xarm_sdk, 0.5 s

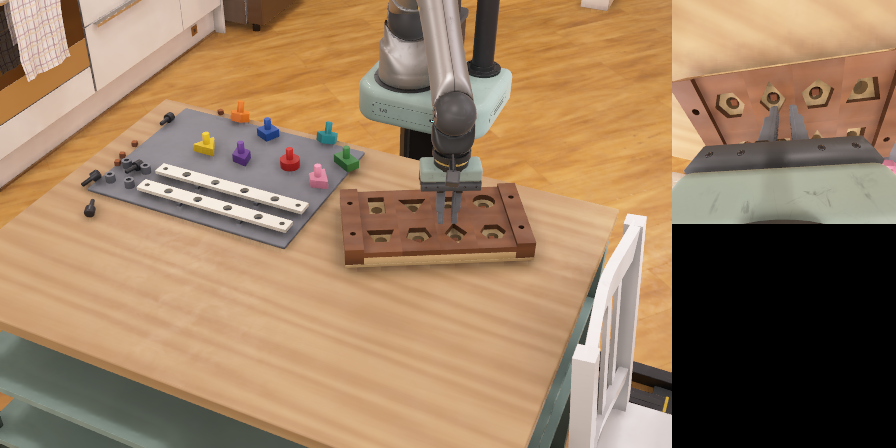R 538 278 73, 0 0 -100, 43 -90 0, 15. Camera 1871 694 1098, -72 -35 -60, -43 90 -1
arm.set_servo_cartesian([538.0, 278.3, 72.8, -179.9, 0.0, 25.8])
arm.set_gripper_position(118)

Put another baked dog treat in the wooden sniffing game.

arm.set_servo_cartesian([543.0, 168.5, 86.5, -179.8, -0.1, 12.4])
arm.set_gripper_position(195)
